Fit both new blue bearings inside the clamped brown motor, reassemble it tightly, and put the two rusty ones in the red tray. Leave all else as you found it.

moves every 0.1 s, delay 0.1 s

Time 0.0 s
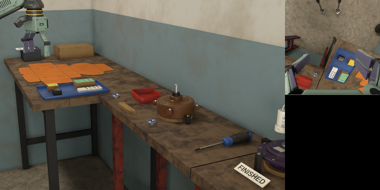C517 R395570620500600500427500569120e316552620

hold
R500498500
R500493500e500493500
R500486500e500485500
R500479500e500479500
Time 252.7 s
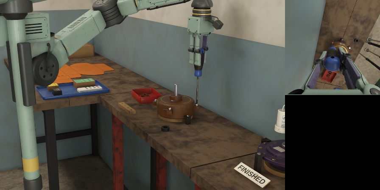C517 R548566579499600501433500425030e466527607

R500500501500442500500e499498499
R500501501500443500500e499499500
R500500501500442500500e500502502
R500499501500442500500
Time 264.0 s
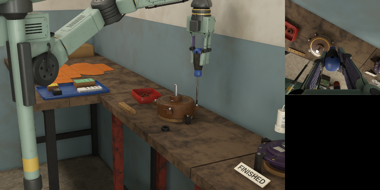C517 R548566580499600499584500446030e465525608

R499500500499442500500e498502503
R499500500500446500500e499501502
R499503500500466500500
R500506500500492500500
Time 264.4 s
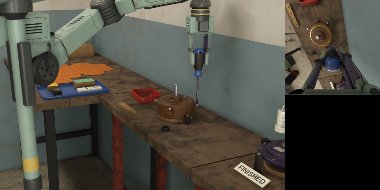C517 R548566580501600498596500528030e464526609

R501505500500522500500
R501502500500546500500
R501502500500556500500
R501502500500558500500
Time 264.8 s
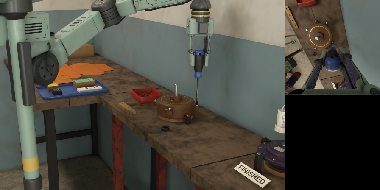C517 R548567579500600499600500504030e465528610

R501502500500559500500
R501502500500559501500
R501502500500559501500
R500502500500559500500
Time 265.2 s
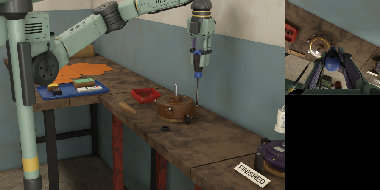C517 R548567579499600499569500427030e468533610

R500502500500558500500
R500502499500559501500
R500502499500558501500e501501499
R499502500500559501500e498496499
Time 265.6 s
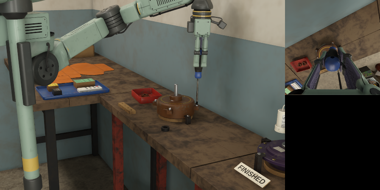C517 R549567579499600500489500401030e470536610

R499502500500558500500
R499502500500558501500
R499502500501559501500e500499500
R499502500501559500500e497495501
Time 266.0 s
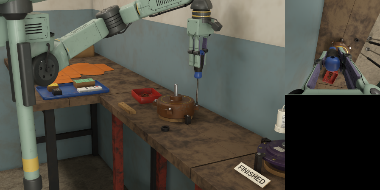C517 R548567579500600501417500444030e469536610

R499502500501560500500
R499502501501560501500
R500502501500558501500e497498501
R499502501500558500500
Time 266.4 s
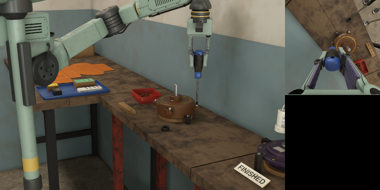C517 R548568579501600501404501528030e469537611

R499502501501559500500
R500502501501555500500
R500502501501535501500
R500502501500514500500
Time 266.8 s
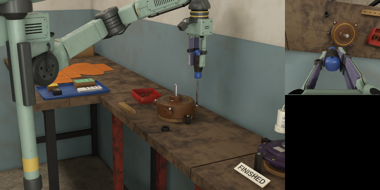C517 R548568579502600500456501590030e468538612

hold
hold
R500498500
R500495500501496500500
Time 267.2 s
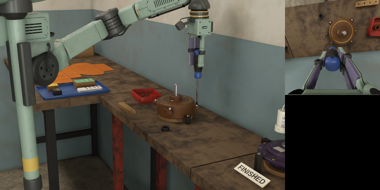C517 R547568579502600500467501594030e468538612

R500495499501478500500
R501497499500458500500
R501499499500449500500
R501500500500447500500
